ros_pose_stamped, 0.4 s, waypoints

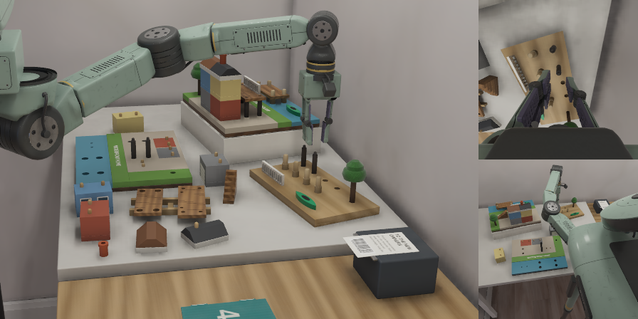R 857 91 115, -1 0 -100, 100 -3 -1, 28. Base. Camera 337 -1395 645, 21 91 -36, 98 -22 2
pose: {position: {x: 0.8573, y: 0.0914, z: 0.1147}, orientation: {x: -0.719, y: -0.695, z: 0.002, w: 0.002}}
gripper: {position: 0.0278}
base: {forward: 0.0000, left: 0.0000, turn_left: 0.000}

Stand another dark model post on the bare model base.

pose: {position: {x: 0.8589, y: 0.0938, z: 0.0590}, orientation: {x: -0.719, y: -0.695, z: -0.001, w: 0.000}}
base: {forward: -0.0002, left: 0.0000, turn_left: 0.000}
